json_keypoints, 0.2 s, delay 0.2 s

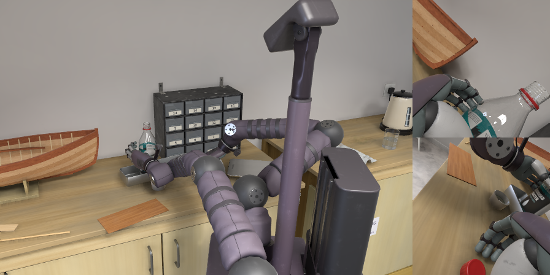R 205 -543 20, 0 0 -100, 98 19 0, 52, tips 15 9 140, 21 75 141, 4 75 140, -12 76 136, -27 79 121. L 484 -603 144, -3 -100 0, -100 3 -1, 97, tips 15 14 140, 21 -98 140, 4 -98 141, -12 -99 136, -28 -102 120. Camera 115 851 806, 8 -92 -39, -100 -9 1
{"right": {"points": [205.2, -543.1, 140.4, 170.1, -549.8, 20.4, 240.4, -536.1, 20.4], "thumb": [15.3, 8.7, 139.8], "index": [20.9, 75.5, 140.6], "middle": [4.1, 75.3, 140.2], "ring": [-12.4, 76.3, 136.1], "little": [-27.2, 78.9, 120.7]}, "left": {"points": [488.5, -483.1, 144.5, 425.9, -601.0, 143.1, 542.9, -605.0, 144.8], "thumb": [15.0, 14.0, 139.5], "index": [21.1, -98.1, 140.2], "middle": [4.1, -98.2, 140.5], "ring": [-12.4, -98.8, 136.0], "little": [-27.7, -101.5, 120.4]}}

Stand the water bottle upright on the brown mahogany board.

{"right": {"points": [205.3, -543.2, 140.4, 182.5, -547.4, 20.4, 228.1, -538.5, 20.4], "thumb": [15.3, 20.7, 139.8], "index": [20.9, 60.3, 140.6], "middle": [4.1, 60.9, 140.3], "ring": [-12.4, 61.1, 136.1], "little": [-27.2, 63.7, 120.8]}, "left": {"points": [489.2, -483.0, 144.5, 440.5, -601.4, 143.4, 529.7, -604.5, 144.6], "thumb": [15.1, -0.9, 139.7], "index": [21.0, -81.3, 140.2], "middle": [4.1, -83.0, 140.5], "ring": [-12.4, -83.5, 136.0], "little": [-27.6, -85.6, 120.6]}}
